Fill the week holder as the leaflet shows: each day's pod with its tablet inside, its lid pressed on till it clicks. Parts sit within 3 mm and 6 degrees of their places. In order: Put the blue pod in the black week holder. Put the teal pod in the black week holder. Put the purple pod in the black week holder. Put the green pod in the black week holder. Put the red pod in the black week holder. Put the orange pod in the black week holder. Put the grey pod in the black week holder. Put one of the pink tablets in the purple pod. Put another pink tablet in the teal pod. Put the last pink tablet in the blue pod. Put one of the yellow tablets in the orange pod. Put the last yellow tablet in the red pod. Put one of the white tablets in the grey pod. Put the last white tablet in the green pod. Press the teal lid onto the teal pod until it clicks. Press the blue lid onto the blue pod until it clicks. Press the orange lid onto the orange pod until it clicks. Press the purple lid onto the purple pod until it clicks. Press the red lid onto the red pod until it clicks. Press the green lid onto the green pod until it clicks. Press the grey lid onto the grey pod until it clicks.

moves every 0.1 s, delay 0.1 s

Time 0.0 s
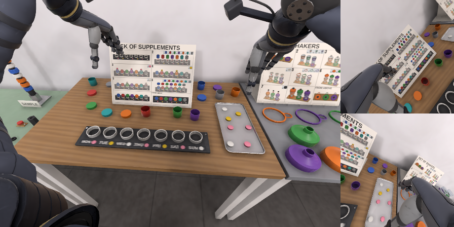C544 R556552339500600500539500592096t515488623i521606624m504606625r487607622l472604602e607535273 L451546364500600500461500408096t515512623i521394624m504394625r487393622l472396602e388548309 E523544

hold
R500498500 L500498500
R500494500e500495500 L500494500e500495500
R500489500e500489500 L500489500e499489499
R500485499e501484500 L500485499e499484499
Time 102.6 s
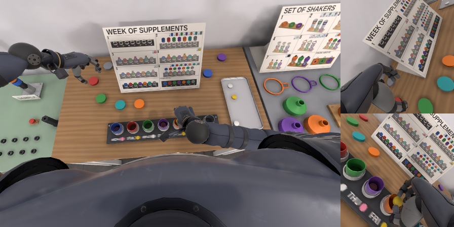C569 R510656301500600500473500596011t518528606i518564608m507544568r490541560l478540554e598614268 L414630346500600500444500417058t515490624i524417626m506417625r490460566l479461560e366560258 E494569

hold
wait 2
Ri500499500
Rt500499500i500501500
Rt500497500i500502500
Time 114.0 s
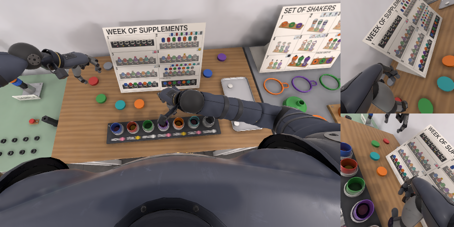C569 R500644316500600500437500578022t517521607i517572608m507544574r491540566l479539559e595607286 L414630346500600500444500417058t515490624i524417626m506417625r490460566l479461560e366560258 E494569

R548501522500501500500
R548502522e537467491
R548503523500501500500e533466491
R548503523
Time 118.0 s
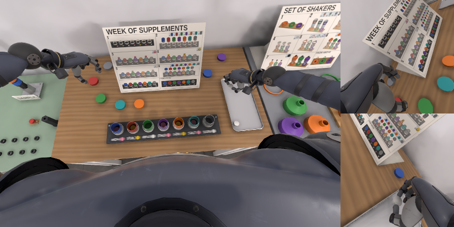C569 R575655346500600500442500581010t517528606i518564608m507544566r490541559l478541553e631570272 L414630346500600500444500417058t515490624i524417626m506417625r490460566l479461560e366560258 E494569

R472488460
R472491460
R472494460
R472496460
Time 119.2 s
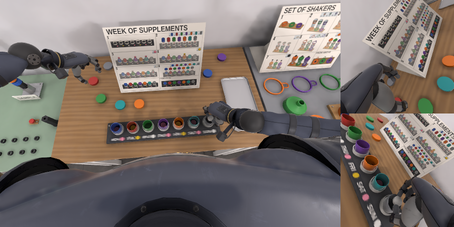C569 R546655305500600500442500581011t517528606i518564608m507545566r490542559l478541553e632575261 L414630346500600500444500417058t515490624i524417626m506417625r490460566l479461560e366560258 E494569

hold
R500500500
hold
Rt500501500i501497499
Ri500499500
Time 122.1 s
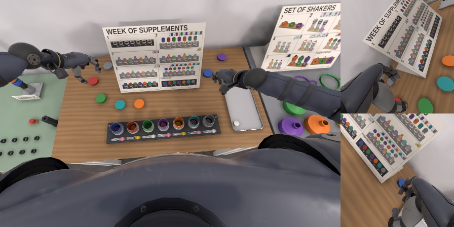C569 R559650346500600500461500592022t517521606i517573608m507544574r490541566l478539560e628577272 L414630346500600500444500417058t515490624i524417626m506417625r490460566l479461560e366560258 E494569

R532501531500507500500
R532504501501508500500
R528505470501508499500
R521506452501507499500
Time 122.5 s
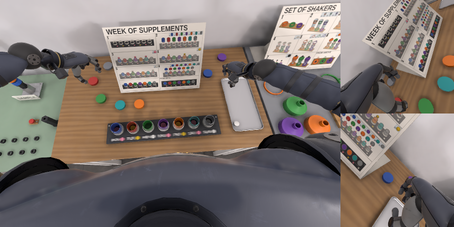C569 R572651352500600500472500596022t517521606i517573608m507544574r490541566l478539560e628576273 L414630346500600500444500417058t515490624i524417626m506417625r490460566l479461560e366559258 E494569

R514506448501507500500
R509506448500507500500
R507506449499507500500
R507508448499507500500
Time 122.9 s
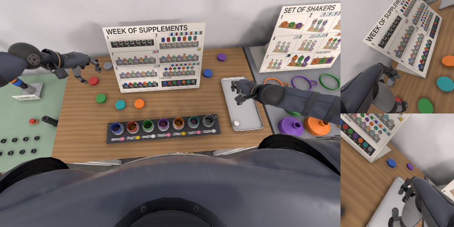C569 R578653330500600501483499599022t517521606i517573608m507544574r490541566l478539560e635565262 L414630346500600500444500417058t515490624i524417626m506417625r490460566l479461560e366560258 E494569

R506508449500507500500
R504508453500507500500
R503509460500507500500
R503512472500506500500
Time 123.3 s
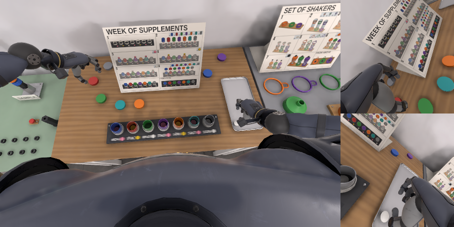C569 R580657308500600501493499600022t517521606i517573608m507544574r490541566l478539560e637556257 L414630346500600500444500417058t515490624i524417626m506417625r490460566l479461560e366560258 E494569

R502513483499504500500
R501508492499502500500
R500503498
hold
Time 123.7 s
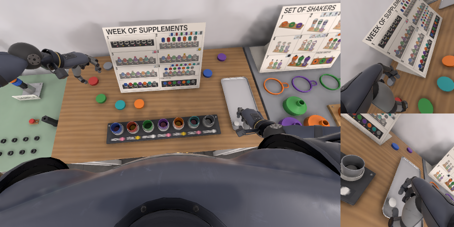C569 R581661301500600500499500600022t517521606i517573608m507544574r490541566l478539560e637558255 L414630346500600500444500417058t515490624i524417626m506417625r490460566l479461560e365560258 E494569

hold
R500504512506500500500
R500509523511500500500e496520499
R500510516508500500500e496517501
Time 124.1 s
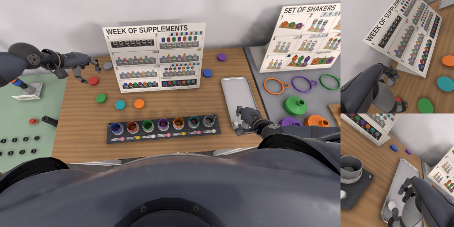C569 R581662305500600506499494600022t517521606i517573608m507544574r490541566l478539560e637560255 L414630346500600500444500417058t515490624i524417626m506417625r490460566l479461560e366560258 E494569

R500508506
R500505500
R500503500
R499502505
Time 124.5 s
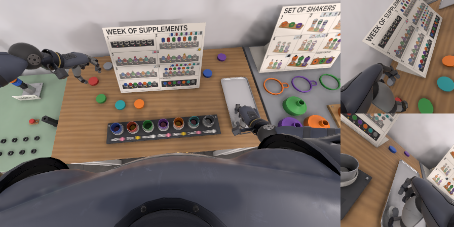C569 R581665308500599511499489599022t517522606i517573608m507544574r490541566l478539560e636565255 L414630346500600500444500417058t515490624i524417626m506417625r490460566l479461560e366560258 E494569

R498501510t500499501
R497501513
R497501512
R499498507
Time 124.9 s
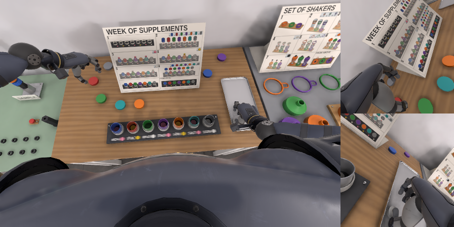C569 R580665313500599511499489599022t516521606i517573608m507544574r490541566l478539560e635567256 L414630346500600500444500417058t515490624i524417626m506417625r490460566l479461560e366560258 E494569

R500495501t501500501
R500492494498500500500
R500491488494500500500
R500493485493500500500
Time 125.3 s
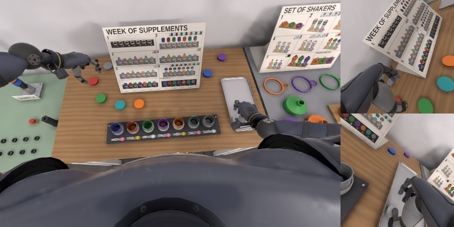C569 R580663312500600508499492600022t517521607i517573608m507544574r490541566l478539560e635565256 L414630346500600500444500417058t515490624i524417626m506417625r490460566l479461560e365560258 E494569

R500495486493500500500
R500497491
hold
hold
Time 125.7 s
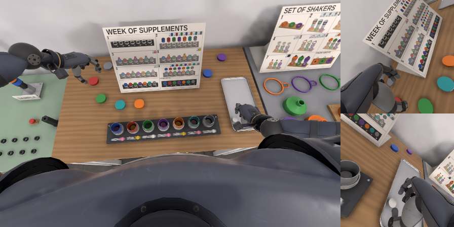C569 R580661307500600500499500600022t517521607i517573608m507544574r490541566l478539560e637560257 L414630346500600500444500417058t515490624i524417626m506417625r490460566l479461560e366560258 E494569

hold
R500509499t500505500i500495500
R500518499
R500518499i500495500
R501514500i500495500
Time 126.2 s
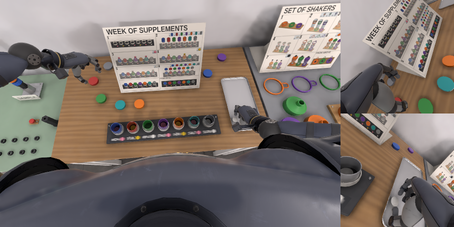C569 R580665306500600500499500600017t517525607i517569608m507544574r490541566l478539560e636564256 L414630346500600500444500417058t515490624i524417626m506417625r490460566l479461560e366560258 E494569

R501508500t500501499i500495500
Rt500502500i500495501
Rt500499500i500500501
Rt500501500i500499500m500500499r500500499l501500499
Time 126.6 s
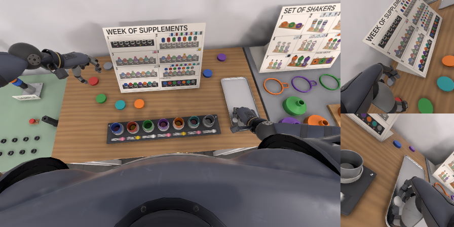C569 R580668307500600501499499600013t517526606i518564607m507544574r490541566l478539560e635567256 L414630346500600500444500417058t515490624i524417626m506417625r490460566l479461560e366560258 E494569

Rt500502499i500498499m500500497r500500497l501500497
R500502499t501504499
R500500499i501497499m500500497r500500497l501500497
R499492500m500500497r500500497
R497483500m500500497l500500498
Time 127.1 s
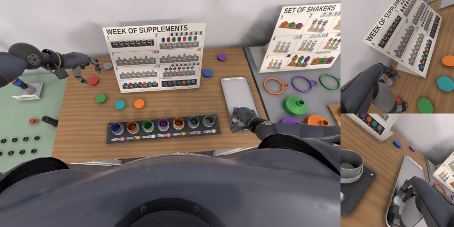C569 R580668306500600500499500600011t518528606i518564607m507544571r490541563l479539557e635567256 L414630346500600500444500417058t515490624i524417626m506417625r490460566l479461560e366560258 E494569

R487476499500499500500i500496499m500500497r500500497l500500498
R474474498500498500500
R461476497500498500500m500501498r500501498l500501499
R452480496500498500500
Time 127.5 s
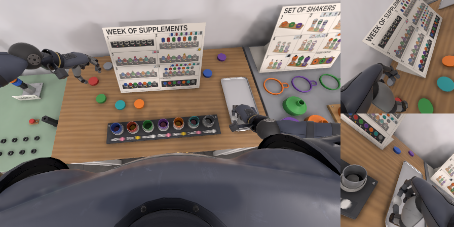C569 R574659306500600500497500600010t518529606i518564608m507544567r490540559l479539554e636564257 L414630346500600500444500417058t515490624i524417626m506417625r490460566l479461560e365560258 E494569

R449484496500498500500
R448488496e477552507
R446490496500498500500
R445492496
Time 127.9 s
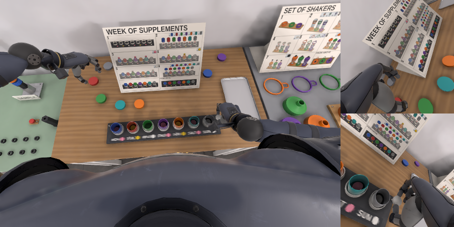C569 R552652304500600500495500600011t518529606i518564608m507545566r490541559l479540553e629582258 L414630346500600500444500417058t515490624i524417626m506417625r490460566l479461560e365560258 E494569

R446494496500498500500
R446495496500498500500t499501499r499501499l500501499e450549513
R446496495e446543514
R446497496500498500500e443538512
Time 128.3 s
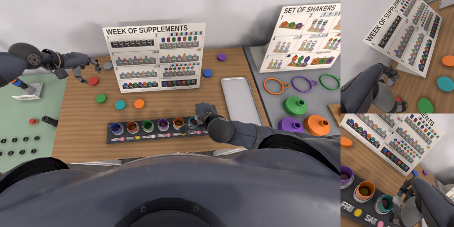C569 R528648302500600500492500600011t518529606i518564608m507545566r490542558l478541553e610606263 L414630346500600500444500417058t515490624i524417626m506417625r490460566l479461560e366560258 E494569

R445498496e443531510
R445500496500498500500e442524509
R446501496e444519507
R447503496500498501500e446514506
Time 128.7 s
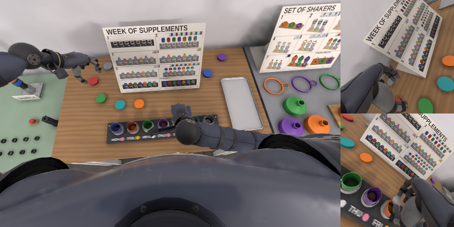C569 R503648300501600500489500599011t517529606i518564608m507545566r490542558l478541553e584621267 L414630346500600500444500417058t515490624i524417626m506417625r490460566l479461560e366560258 E494569

R450505496e452509504
R457508496500498500500e459505502
R467512497e471502500
R477515498500499501500
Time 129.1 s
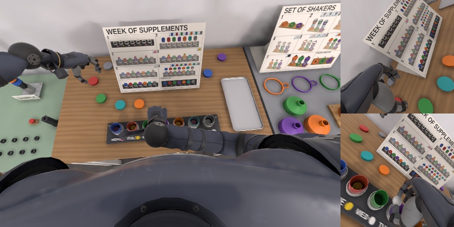C569 R481650299501600500487500599011t517529606i518564608m507545566r490542558l478541553e562625269 L414630346500600500444500417058t515490624i524417626m506417625r490460566l479461560e366560258 E494569

R488514499
R497511499
R501506500
R501502500
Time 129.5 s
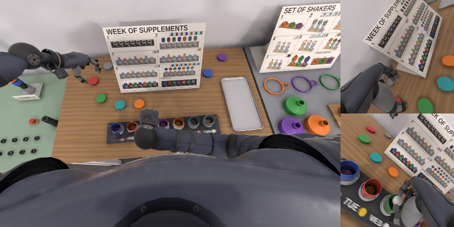C569 R475656298500600500486500599011t517529606i518564608m507545566r490542558l478541553e557626268 L414630346500600500444500417058t515490624i524417626m506417625r490460566l479461560e366560258 E494569

hold
hold
Rt499500500i500498499
Rt500500499i500499500
Rt500499500i500502500
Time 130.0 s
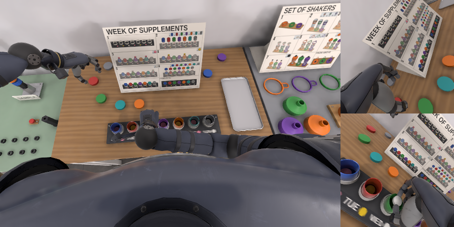C569 R475656298500600500486500599011t517528606i518564608m507545566r490542558l478541553e558626268 L414630346500600500444500417058t515490624i524417626m506417625r490460566l479461560e366560258 E494569

Rt500497500i500503500
Rt500496500i500504500
Rt499494501i499507500m500499502r500500502l500500501
Rt499496500m500499505r500500503
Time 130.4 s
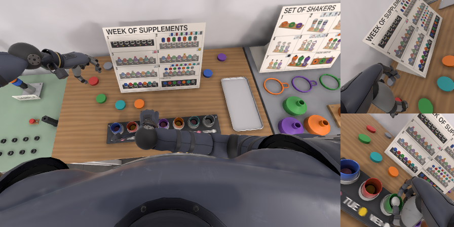C569 R475656298500600500486500599016t517525606i518567608m507545566r490542558l478541553e558626268 L414630346500600500444500417058t515490624i524417626m506417625r490460566l479461560e366560258 E494569

Rm500500506r500500504l501497503
Ri499502500m500500505r500501503l501498504
Ri499500500r500500502l500500502
Ri500499500m499500502r500500502l500500502
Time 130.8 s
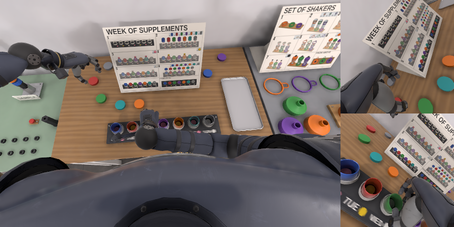C569 R475656298500600500486500599022t516521606i516573608m507544572r490542562l479539556e558626268 L414630346500600500444500417058t515490624i524417626m506417625r490460566l479461560e366560258 E494569

R500499500i500499500l500500502
Rm500500501l501499502
R500498500r500499501l501500502
R500492500500499500500
R501482500500496500500r500499501
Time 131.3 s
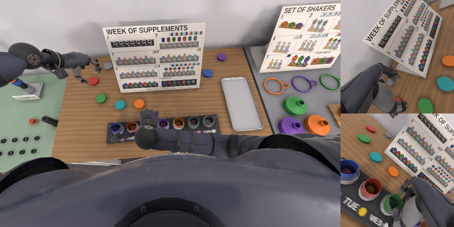C569 R475656298500600500486500599022t516521606i517572608m506544574r490542564l479539559e558626268 L414630346500600500444500417058t515490624i524417626m506417625r490460566l479461560e366560258 E494569

R503472503500494500500r500499501
R507465507500492500500e503494518
R512461513500491500500r500499501
R519461521500491500500
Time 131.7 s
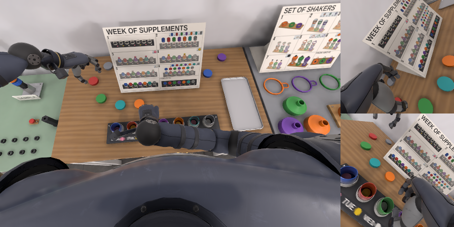C569 R476644300500600500477500597022t516521606i517572608m506544574r490541565l479539560e559624273 L414630346500600500444500417058t515490624i524417626m506417625r490460566l479461560e366560258 E494569

R523466526500490500500
R525475527500490499500
R522486523500492499500
R517498518500493500500
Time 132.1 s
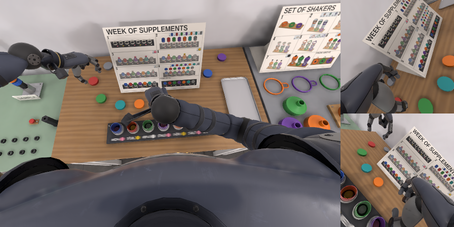C569 R486630310500600500463500593022t516521606i517572608m506544574r490540566l479539560e566620282 L414630346500600500444500417058t515490624i524417626m506417625r490460566l479461560e366560258 E494569

R510504511
R504502504500498500500
hold
hold
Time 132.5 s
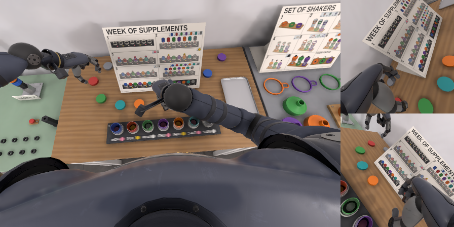C569 R491630315500600500457500590022t516521606i517572608m506544574r490540566l479539560e573617284 L414630346500600500444500417058t515490624i524417626m506417625r490460566l479461560e365560258 E494569

hold
Rt504502502i500503502m500500501
Rt526515504i500518508m499499515r500500505l500500501
Rt544534497i503546505m497529545r499509535l500500514
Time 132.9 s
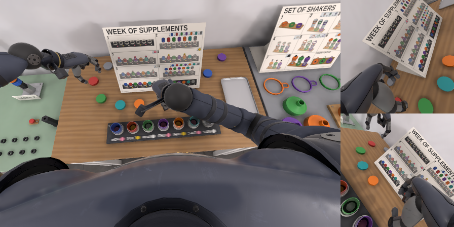C569 R491630315500600500456500590022t520523607i516575610m506543575r490540566l479539560e573617284 L414630346500600500444500417058t515490624i524417626m506417625r490460566l479461560e366560258 E494569

Rt544552482i505556493m497582543r494552553l492520539
Rt521559469i508546481m499600511r493596528l483563536
Rt495550469i507519489m501571484r495586497l479576511
Ri505508493m501528483r498545482l488556487
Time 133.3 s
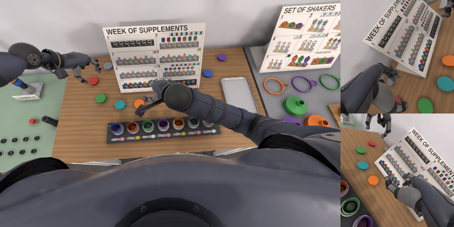C569 R491630315500600500456500590037t571584586i523637602m503634618r483615618l466581605e573617284 L414630346500600500444500417058t515490624i524417626m506417625r490460566l479461560e366560258 E494569

Rt493509494i501499502m500506495r500511492l497521488
Rt497495505i494479517m500479513r500494504l500504497
Rt495479512i491446528m500431515r502457516l503479512
Rt484466512i493420519m501405481r505415497l511442510
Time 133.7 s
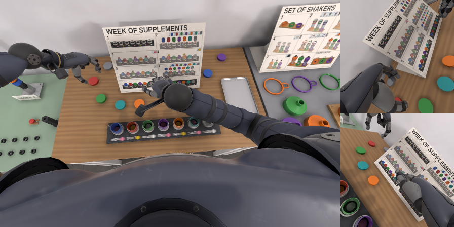C569 R491630315500600500456500590016t558598579i521626613m504632618r483632609l459617592e573617284 L414630346500600500444500417058t515490624i524417626m506417625r490460566l479461560e366560258 E494569

Rt472458502i497437506m502428453r506418460l517427478
Rt471463494m502470457r505453451l513449460
Rt482478494l509483466
Rt491489496i500496499m500499495
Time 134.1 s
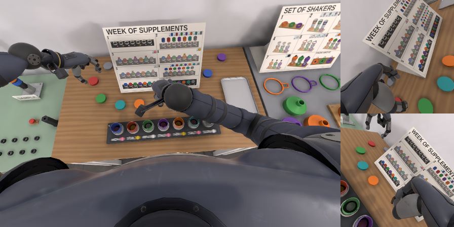C569 R491630315500600500456500590000t527551583i516554626m506544578r490540574l476539570e573617284 L414630346500600500444500417058t515490624i524417626m506417625r490460566l479461560e366560258 E494569

Rt496496498i500497500m500500497r500500494l501500494
R505502503i500497499
R514506507500499500500i501496499r500501497
R525507511500497500500i500499500l500500499e532491498
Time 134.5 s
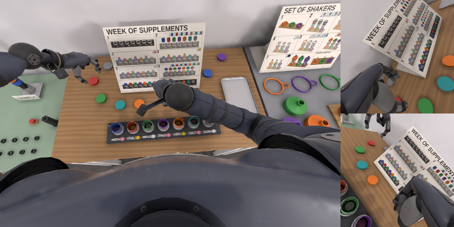C569 R492630316500600500456500590000t521545580i517548624m506544574r490540567l478539560e575617284 L414630346500600500444500417058t515490624i524417626m506417625r490460566l479461560e366560258 E494569

R535506513500496500500i500501500e543486496
R543506512500496501500e550482490
R548507508500497501500e555477484
R551507501500497500500
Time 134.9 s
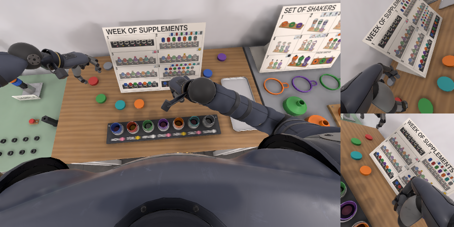C569 R508633321500600500451500587000t521544580i518546624m506544574r490540566l478539560e592611281 L414630346500600500444500417058t515490624i524417626m506417625r490460566l479461560e366559258 E494569

R551508493500496500500i500502501
R549511485500496500500
R546513478500496500500
R541516472500496500500
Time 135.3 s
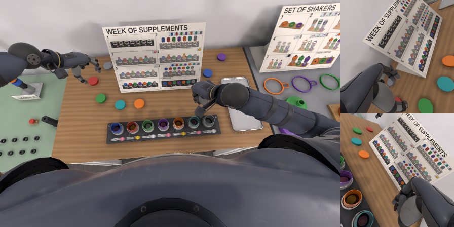C569 R531638317500600500446500584000t521544580i518547624m506544574r490540566l478539560e617597269 L414630346500600500444500417058t515490624i524417626m506417625r490460566l479461560e365560258 E494569

R536520468500496500500
R527525472500496500500
R516530481499496500500
R508530490499497500500
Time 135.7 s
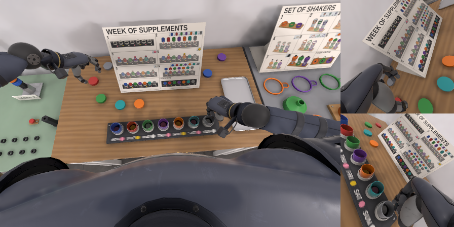C569 R545647305500600500441500581000t521544580i518548625m506544574r490540566l478539560e631578257 L414629346500600500444500417058t515490624i524417626m506417625r490460566l479461560e365560258 E494569

R503525497500497500500
R501518500
R500512500
R500508499
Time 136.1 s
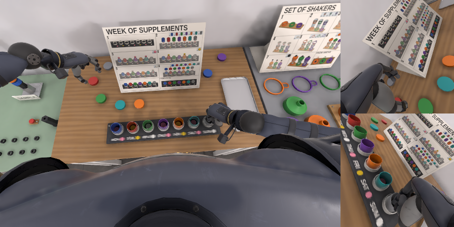C569 R546657303500600500438500579000t521544580i518548625m506544574r490540566l478539560e631580254 L414630346500600500444500417058t515490624i524417626m506417625r490460566l479461560e366560258 E494569

R500505500
R500503501
R501502502i499501500
R501502502
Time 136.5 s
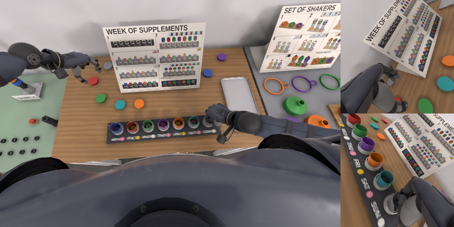C569 R546659304499600500438499579000t521544580i518546624m506544574r490540566l478539560e630581254 L414630346500600500444500417058t515490624i524417626m506417625r490460566l479461560e366560258 E494569

R501502503
R501496502
R501486501
R500479502
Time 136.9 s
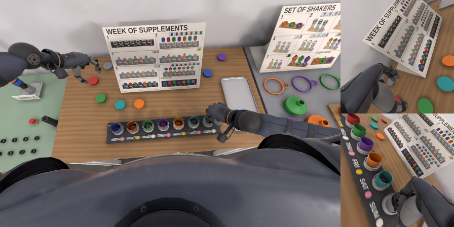C569 R546657304500600500438500579000t521544580i518546624m506544574r490540566l478539560e630581254 L414630346500600500444500417058t515490624i524417626m506417625r490460566l479461560e366560258 E494569

R499477502i500502501
R499479507
R498484513
R498491512
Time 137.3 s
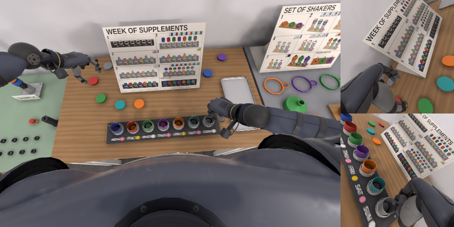C569 R546648307500600500438500579000t521544580i518547624m506544574r490540566l478539560e632576257 L414630346500600500444500417058t515490624i524417626m506417625r490460566l479461560e366560258 E494569

R499497506
hold
hold
R495491503
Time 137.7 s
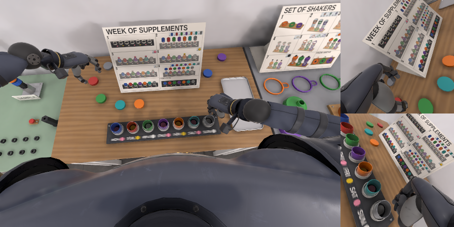C569 R545647309500600500438500579000t521544580i518548625m506544574r490540566l478539560e632576258 L414630346500600500444500417058t515490624i524417626m506417625r490460566l479461560e366560258 E494569

R489483508
R480482514
R471484517e480531521
R461489514e470541525
